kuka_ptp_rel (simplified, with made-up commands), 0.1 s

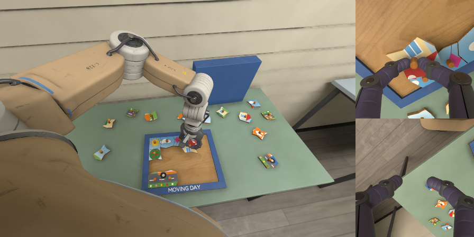R joints 144 40 -124 124 -71 33 77, 321 -291 326, 0 0 -100, 0 100 0, 33, tips 0 -25 146, 0 25 146. L joints 87 14 -109 95 -70 -5 83, 360 145 72, -1 0 -100, -4 100 0, 7, tips 0 12 146, 0 -13 147. Torso joints 506. Base. Head 31 52. Camera 86 38 629, 53 33 -78, 52 -85 0

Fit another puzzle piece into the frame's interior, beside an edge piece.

R: PTP_REL {A1 -0.11, A2 -0.01, A3 -0.01, A4 0.05, A5 0.07, A6 -0.12, A7 0.08}
R: GRIP(34.1)
L: PTP_REL {A1 -0.29, A2 -0.31, A3 0.16, A4 -0.62, A5 -0.07, A6 -0.06, A7 -0.28}
L: GRIP(0.0)
